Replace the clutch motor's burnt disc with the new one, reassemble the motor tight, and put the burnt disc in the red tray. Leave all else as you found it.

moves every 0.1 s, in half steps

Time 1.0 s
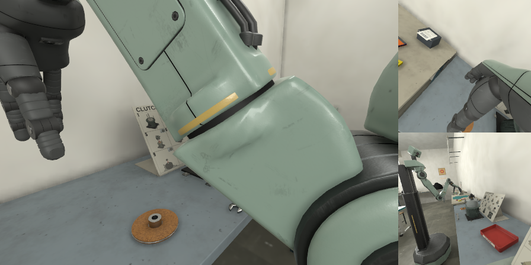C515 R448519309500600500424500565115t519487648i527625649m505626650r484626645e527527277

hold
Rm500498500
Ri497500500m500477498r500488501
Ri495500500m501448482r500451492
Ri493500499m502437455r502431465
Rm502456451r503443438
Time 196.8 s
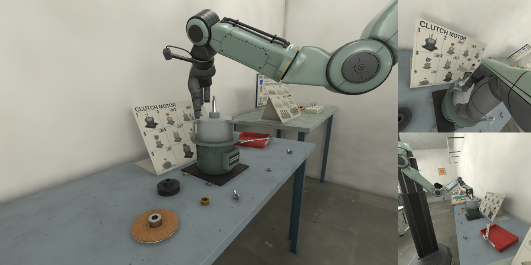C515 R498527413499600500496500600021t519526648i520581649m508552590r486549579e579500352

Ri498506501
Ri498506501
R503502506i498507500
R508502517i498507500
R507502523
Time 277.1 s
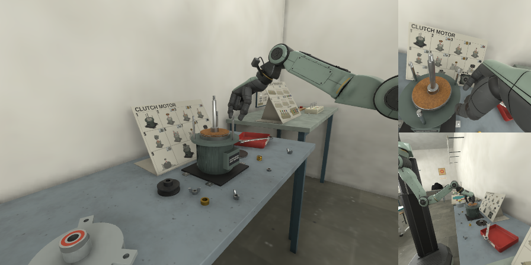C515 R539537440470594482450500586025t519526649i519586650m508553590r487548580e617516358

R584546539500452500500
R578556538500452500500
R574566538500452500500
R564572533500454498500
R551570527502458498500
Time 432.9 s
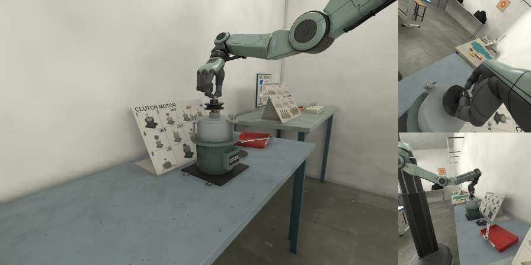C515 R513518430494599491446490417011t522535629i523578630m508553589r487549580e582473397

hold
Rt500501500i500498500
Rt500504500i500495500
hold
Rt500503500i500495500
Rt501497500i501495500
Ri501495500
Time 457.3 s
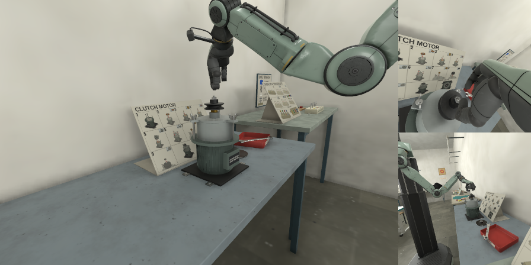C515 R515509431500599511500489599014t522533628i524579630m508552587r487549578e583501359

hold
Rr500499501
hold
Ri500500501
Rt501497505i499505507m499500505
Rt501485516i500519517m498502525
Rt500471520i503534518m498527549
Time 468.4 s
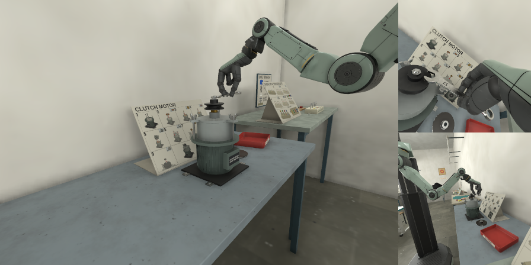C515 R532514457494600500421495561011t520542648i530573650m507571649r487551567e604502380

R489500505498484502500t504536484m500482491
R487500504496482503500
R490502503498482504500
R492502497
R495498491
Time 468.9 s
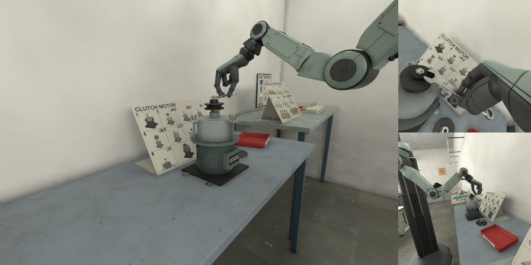C515 R529515457492600498414494550011t520542648i530572650m507571649r487551567e603499383

R496500487498500500500
R498500488
R497500492500500500500
R499500494
Rt503535484
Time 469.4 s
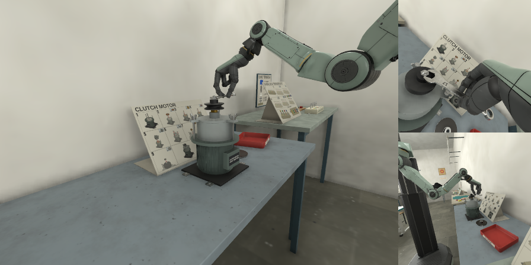C515 R528515454492600497414495550011t520542648i530572650m507571649r487551567e603500382

hold
hold
R499500496
R499500494
R499500492
R499498492
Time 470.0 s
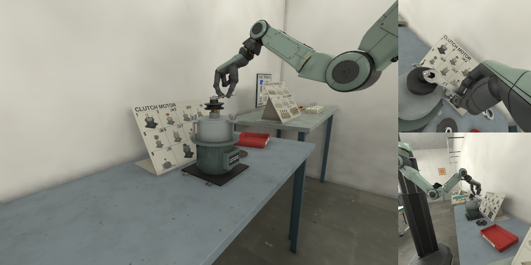C515 R528515453492600497414495550011t520542648i530572650m507571649r487551567e603501381

hold
hold
R500500500
hold
R500498498
R499498496
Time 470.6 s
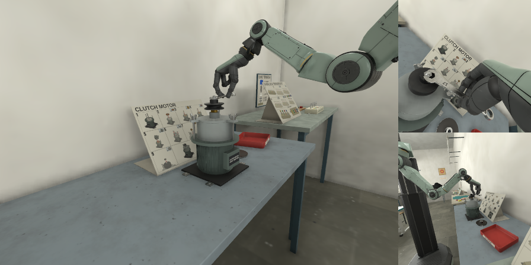C515 R528515453492600497414495550011t520542648i530572650m507571649r487551567e603501380

R499500494
R499500494
R501498494500502500500
R511496489500514500500
R522498485500526500500
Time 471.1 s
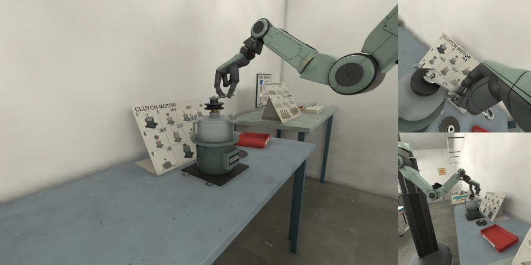C515 R529515450492600498418495556011t520542648i530573650m507571649r487551567e603502378

R525498479500530500500
R523498479500530500500
R521500479500528500500t502535484m499482491
R519500476500526500500
R519500476498524498500
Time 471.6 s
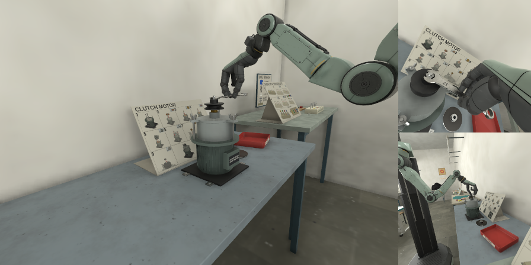C515 R534515445491600501436494577011t519543648i530573650m507572649r487551567e606508369

R517500478498520498500
R515498480500518500500t503533485i498479491
R512500481498514500500
R508500485498506498500
hold
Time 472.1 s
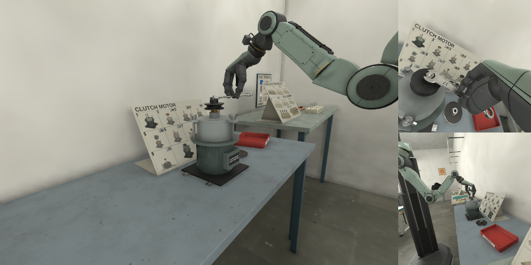C515 R536515443492600502446494584011t519543647i532574650m507573650r487551567e606510365

hold
R505498491498502500500
R507498489498504500500
R506500489
hold
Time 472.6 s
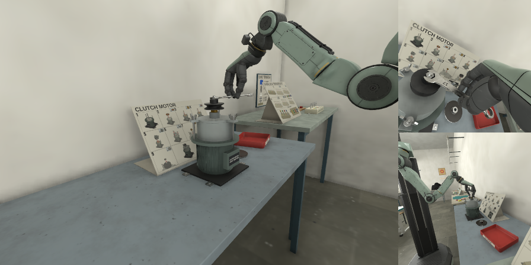C515 R536515442492600502449494586011t519543647i532574650m507573650r487551567e606510365

hold
R505498491500502500500
R506498489
R506500489498502498500
hold
hold
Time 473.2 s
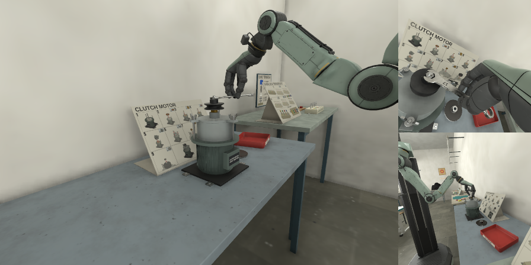C515 R536515442492600502451494587011t519543647i532574650m507573650r487551567e606510364

R506500489498500500500
R506498487500502500500
hold
R505500491498500500500
Rt503532486i495477491m500479490
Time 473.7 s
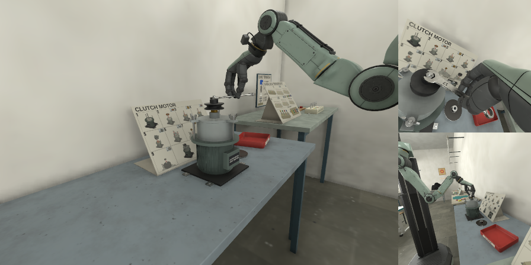C515 R537515441492600503452494588011t519544647i532574650m507573650r487551567e606511364

hold
hold
R506500489498502500500
R506500489
R506500489498502498500
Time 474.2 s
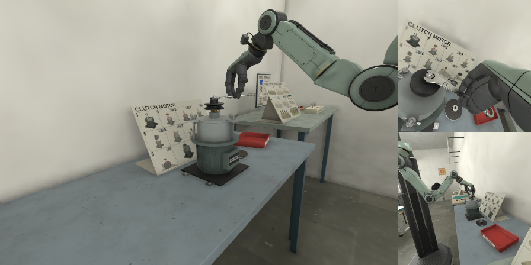C515 R537515441491600502454494588011t519544647i530574650m508574650r487551567e606511363

hold
hold
R502500496498494500500
R499500504498488500500
R497498506500488500500
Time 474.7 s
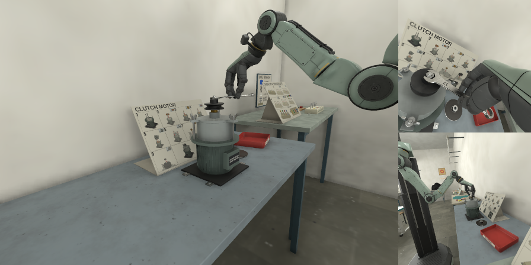C515 R536515442492600502451495587011t519543648i530574650m508573650r487551567e606510364

R497498508500490500500
R499498508
R501498506
R505498505
R509498507
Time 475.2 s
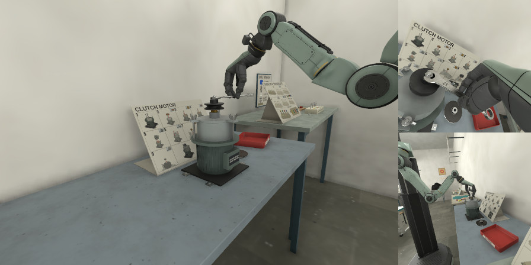C515 R536515443492600501447495585011t519542648i529573650m508572650r487551567e606510366

R513498512
R516500514
R516500516
R516500514
R509498507
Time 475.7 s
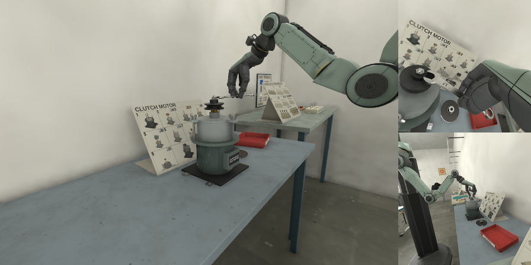C515 R541515447492600501447495585011t519542648i529572650m508571650r487551567e608509368

hold
R500498500
hold
hold
R502490500
R500480500
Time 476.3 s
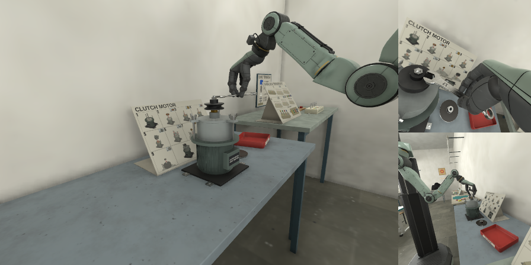C515 R541513448492600501447495585011t519542648i529572650m508571650r487551567e608509368

R500472498
R501472490
R505480464500496500500
R510494435500494500500
R511514413500494502500
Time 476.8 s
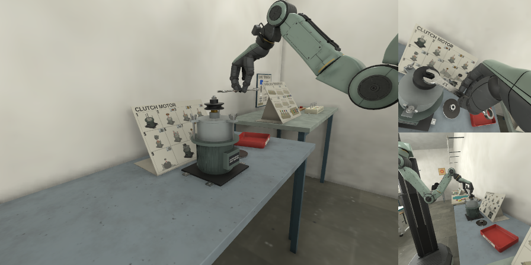C515 R542509438492600502445494583011t519542648i529572650m508571650r487551567e608510366

R511532403498494502500
R507544402498492500500
R504550406498492500500
R502554407498494502500
R498556407498494502500
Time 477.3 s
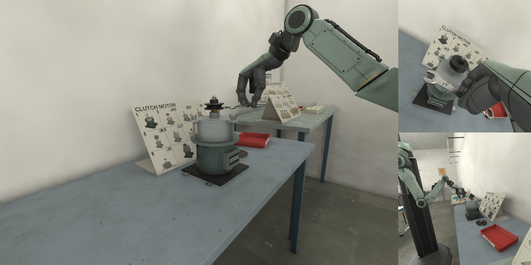C515 R543521413490600500440494580011t519542648i529572650m508571650r487551567e620519345

R494556408498492502500
R491558410498492502500
R487560412498492502500
R483560413498492502500
R479560415498492502500
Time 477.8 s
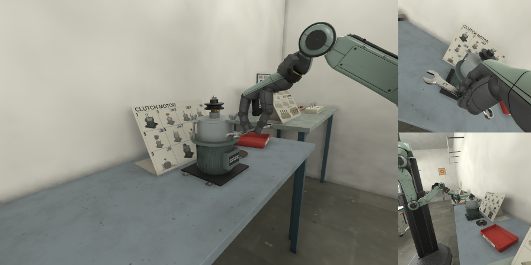C515 R539539386490599499434494575011t519542648i529572649m508571650r487551567e635522330

R477560416498492502500
R472560418498492502500
R470560418498494502500
R466562419496494501500
R464560421498492502500
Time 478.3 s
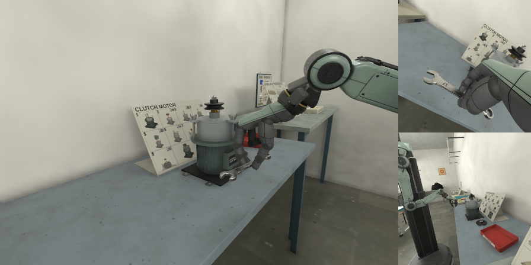C515 R531556363489599497429494570011t519542648i529572649m508571650r487551567e643522327

R462560422498492502500
R460560422498492502500
R455560424498492502500
R458556432498494502500
R475534458498496502500
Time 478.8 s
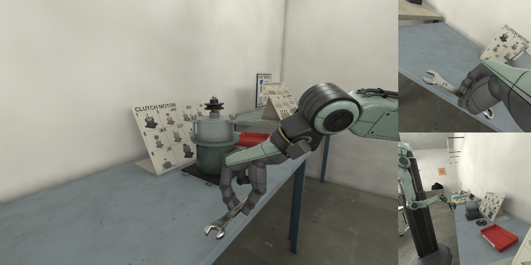C515 R520573343489599496425494566011t519542648i529572649m508571650r487551567e639522329

R492508487
R498498500
hold
hold
Ri498480492m499481490 B507500500
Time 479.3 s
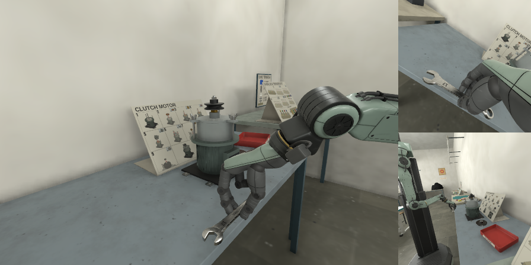C515 R520573342488599495425494565011t519542648i530572649m508571650r487551567e638522329

B519500500
B531500501
R505498507498500502500 B540500502
B548500502
B552500502
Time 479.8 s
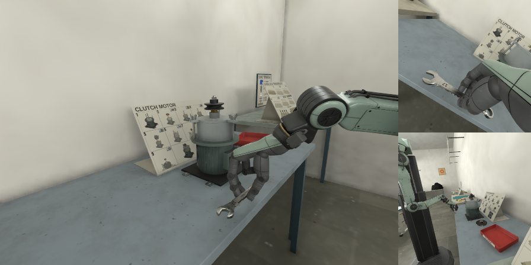C515 R529573362488599495425494566011t519542648i531572649m507572649r487551567e646522345

B552500501
B549500501
B542500501
B533500500
B521500500
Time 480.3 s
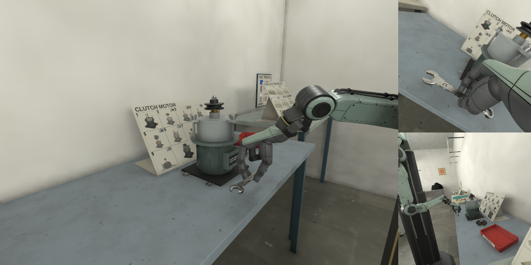C515 R539573383488599494425494565011t519542648i531572649m507572649r487551567e657522367

B509500500
hold
hold
hold
hold
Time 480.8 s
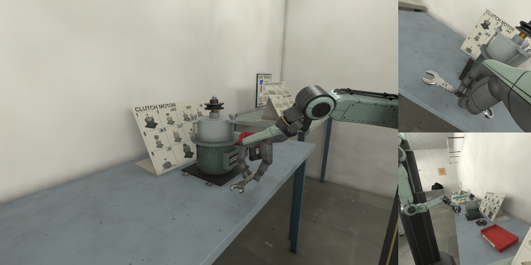C515 R539573383488599495425494565011t519542648i531572649m507572649r487551567e657522369

Rt504535485
hold
hold
R500518498
R502534498
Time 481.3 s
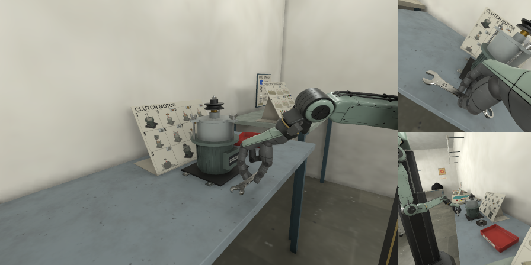C515 R539575383488599495425494566011t519541648i531572649m507571649r487551567e658522369

R502538500
R500534500
R500528500
R502520500
R500514500
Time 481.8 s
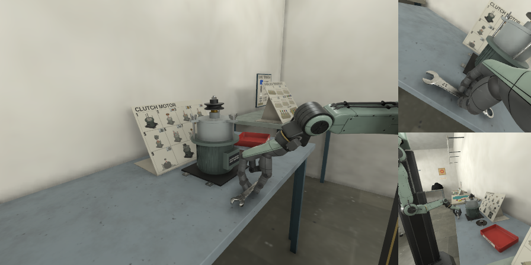C515 R539584383488599495425494565011t519541648i531572649m507571649r487551567e657522369

R500512500
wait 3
R502502500t504527489i497485494m500486493
Rt501509497i499495498m500495498
Rt500499500i501500500m499500500
R500504498i500501500m499501500
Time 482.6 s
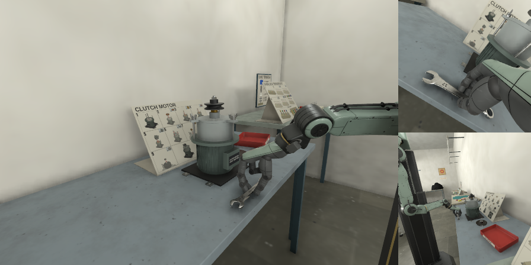C515 R539585383488599495425494565014t519540648i531573650m507572650r487551567e657522369

hold
R502500500t500499500i500501500m500501500
R502492500t500497500i500503500m500502500
R500482500t500492500i500507500m501506500r500499504
R498474500t501492500i500507500m501507500r500499506
